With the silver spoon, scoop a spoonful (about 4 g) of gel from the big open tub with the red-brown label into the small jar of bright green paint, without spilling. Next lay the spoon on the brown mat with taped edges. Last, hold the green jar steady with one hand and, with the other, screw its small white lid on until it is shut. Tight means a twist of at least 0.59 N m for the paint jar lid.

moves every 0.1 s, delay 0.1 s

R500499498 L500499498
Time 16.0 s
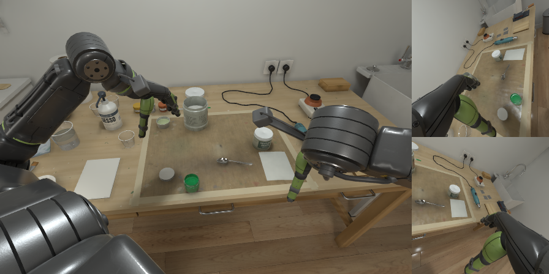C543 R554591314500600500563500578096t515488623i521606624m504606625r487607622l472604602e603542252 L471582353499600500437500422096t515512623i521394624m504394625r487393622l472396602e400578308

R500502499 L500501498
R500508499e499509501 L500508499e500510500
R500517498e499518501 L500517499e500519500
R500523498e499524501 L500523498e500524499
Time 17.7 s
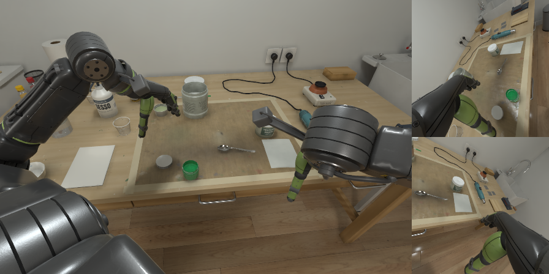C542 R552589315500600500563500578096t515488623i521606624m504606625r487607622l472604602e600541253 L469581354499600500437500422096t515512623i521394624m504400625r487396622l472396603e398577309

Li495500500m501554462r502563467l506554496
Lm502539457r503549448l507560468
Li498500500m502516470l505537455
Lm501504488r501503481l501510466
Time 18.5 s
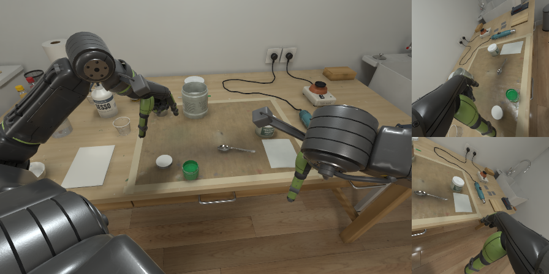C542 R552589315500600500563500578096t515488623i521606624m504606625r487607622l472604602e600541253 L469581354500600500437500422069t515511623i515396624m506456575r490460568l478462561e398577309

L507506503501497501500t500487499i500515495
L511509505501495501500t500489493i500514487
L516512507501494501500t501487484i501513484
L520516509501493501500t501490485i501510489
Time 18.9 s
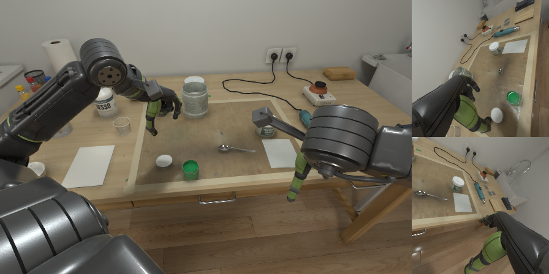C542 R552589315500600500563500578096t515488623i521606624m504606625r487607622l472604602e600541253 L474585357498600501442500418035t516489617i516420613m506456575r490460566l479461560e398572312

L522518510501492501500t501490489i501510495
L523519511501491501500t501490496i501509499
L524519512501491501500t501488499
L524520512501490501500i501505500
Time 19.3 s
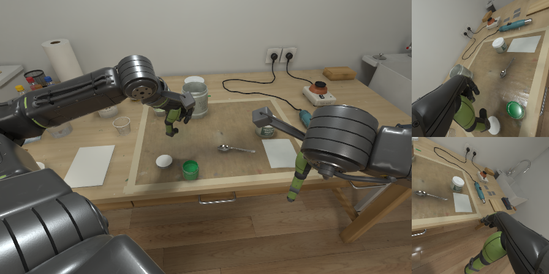C542 R552589315500600500563500578096t515488623i521606624m504606625r487607622l472604602e600541253 L484594363496600502453499412017t517476607i517432608m506456575r490460566l479461560e401554319

L523520512501490502500t499502499i500503498m500500499l500500499e529446523
L523520512501491502500t500495497i502511495m500500497r500499498l501499498e536455523
L524520512501491501500t500501500i500501500m500501500r500499500l501500500e542465523
L524519513502490501500t500499501m500500501l500500501e544476522
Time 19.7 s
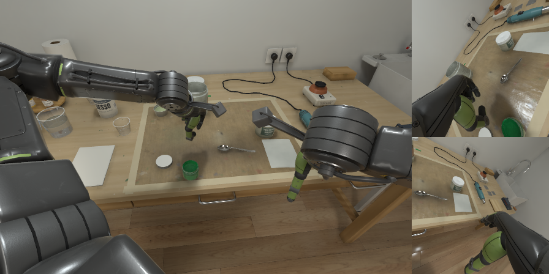C542 R552589315500600500563500578096t515488623i521606624m504606625r487607622l472604602e600540253 L494604369492600502467499406008t517471605i519439605m506457573r490460565l479461559e417533329

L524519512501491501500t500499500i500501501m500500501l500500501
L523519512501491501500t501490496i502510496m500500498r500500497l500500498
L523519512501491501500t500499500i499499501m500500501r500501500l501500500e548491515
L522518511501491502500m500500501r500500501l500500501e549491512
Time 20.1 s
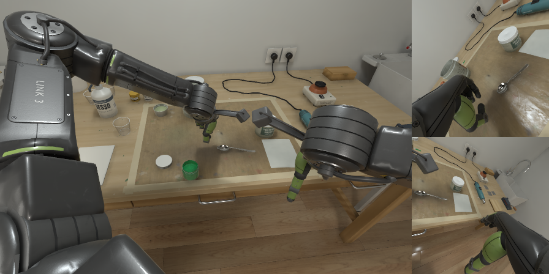C542 R551589315500600500563500578096t515488623i521606624m504606625r487607622l472604602e599540253 L503612374490600502479500402002t518467604i519442605m506457573r490460565l479461558e432529336

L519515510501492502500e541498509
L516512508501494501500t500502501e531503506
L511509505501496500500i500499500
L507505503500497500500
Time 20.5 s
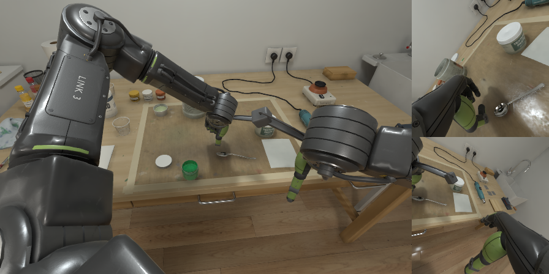C542 R551589315500600500563500578096t515488623i521606624m504606625r487607622l472604602e599540253 L511619378488599501490500400009t517471606i517435608m506457574r490460566l479461560e452528340

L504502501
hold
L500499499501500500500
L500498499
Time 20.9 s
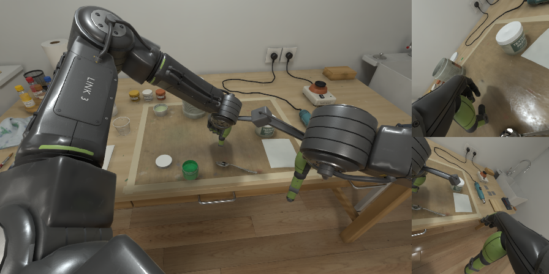C542 R551589315500600500563500578096t515488623i521606624m504606625r487607622l472604602e599540253 L513620379488599501492500400010t517471606i518435608m506457574r490460566l479461560e454528340

hold
R503498497 L498495498
R507498493 L495491497
R513496488 L489483495
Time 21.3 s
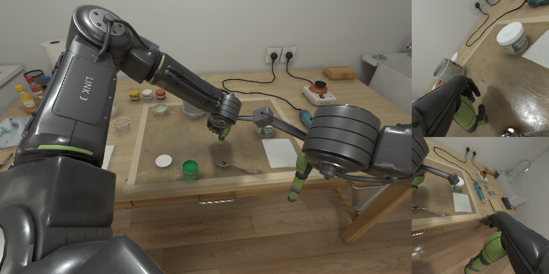C542 R553589314500600500563500578096t515488623i521606624m504606625r487607622l472604602e600540251 L512619379488599501492500400010t517471606i518435608m506457574r490460566l479461560e452527340

R520494483 L483475492
R525492478 L479468490
R528492476 L477464490
R528493476 L477465490
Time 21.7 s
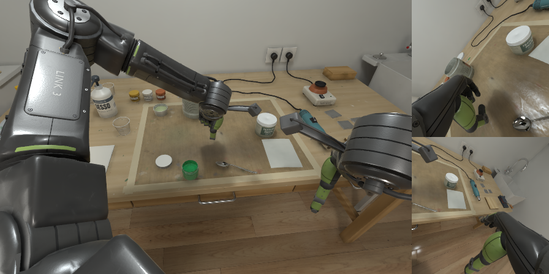C542 R563586305500600500563500578096t515488623i521606624m504606625r487607622l472604602e609539241 L503606375488599502492501400010t517471606i518435608m506457574r490460566l479461560e439522335

R526494478 L478468491
R521494483 L483474493
R514496488 L489482495
R508498493 L494490497
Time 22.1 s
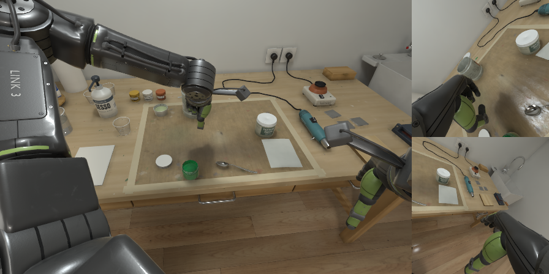C542 R572584299499600500563500578096t515488623i521606624m504606625r487607622l472604602e615539232 L495595373488599502492501400010t517471606i518435608m506457574r490460566l479461560e429520331

hold
hold
hold
hold
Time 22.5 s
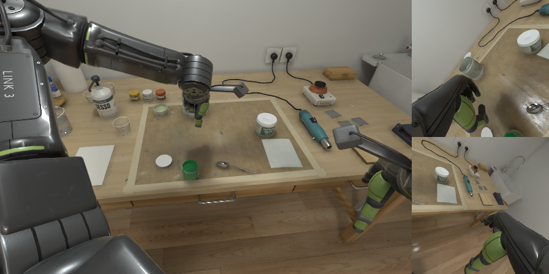C542 R573584298500600500563500578096t515488623i521606624m504606625r487607622l472604602e616539229 L494594373488599501492500400010t517471606i518435608m506457574r490460566l479461560e427520330

L500498498
R500498497 L500497497
hold
hold
hold
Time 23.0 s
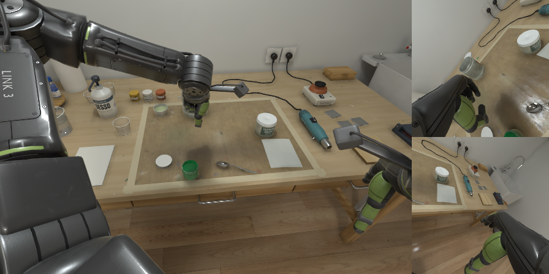C542 R573584297500600500563500578096t515488623i521606624m504606625r487607622l472604602e616539229 L494594372488599501492500400010t517471606i518435608m506457574r490460566l479461560e427520330

hold
L498498499500499500500
L494497501500498500500
L490497503501497500500
L486496504501496500500
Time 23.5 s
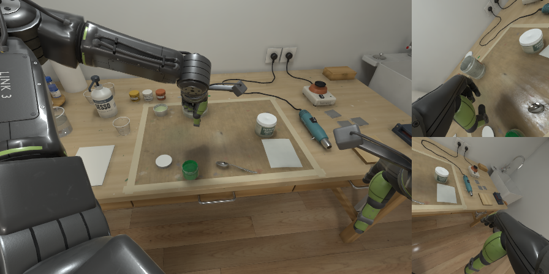C542 R573584297500600500563500578096t515488623i521606624m504606625r487607622l472604602e616539229 L492593373488599501494501400010t517471606i518435608m506457574r490460566l479461560e425521329

L482495505501495499500e487502494
L478496506501494499500e486502493
L476496506502494499500e484504492
L474497505501493499500e483507491
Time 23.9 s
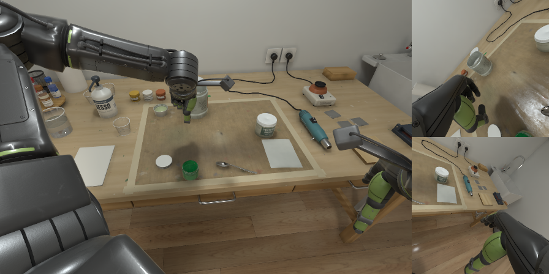C542 R573584297500600500563500578096t515488623i521606624m504606625r487607622l472604602e616539229 L482592376489599502503502400010t517471606i518435608m506457574r490460566l479461560e418523326

L472499504500492499500e482509491
L471501503500491499500e482511491
L472504501500492498500e481514490
L474507499499492497500e481517490
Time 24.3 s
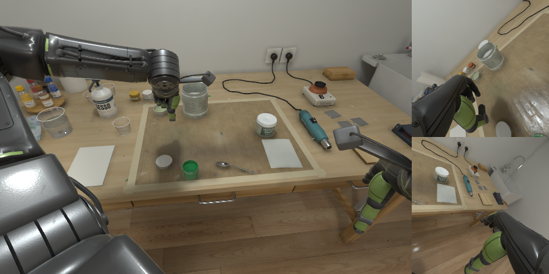C542 R573584297500600500563500578096t515488623i521606624m504606625r487607622l472604602e616540229 L470593378492600500516502401010t517471606i518435608m506457574r490460566l479461560e409528322

L477510497498492497500
L481513496497493497500
L487516494496495496500e488524495
L493518493496496496500e490528497
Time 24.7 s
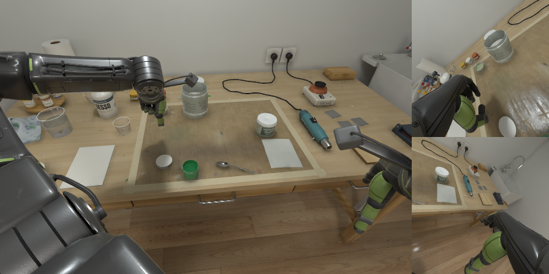C542 R573584298500600500563500578096t515488623i521606624m504606625r487607622l472604602e616539229 L462599377498600495526496403010t517471606i518435608m506457574r490460566l479461560e402538318

L500520491495497496500e492532499
L506520490495499496500e497533502
L514520489495501496500e501532504
L521519489496502496500e505531508
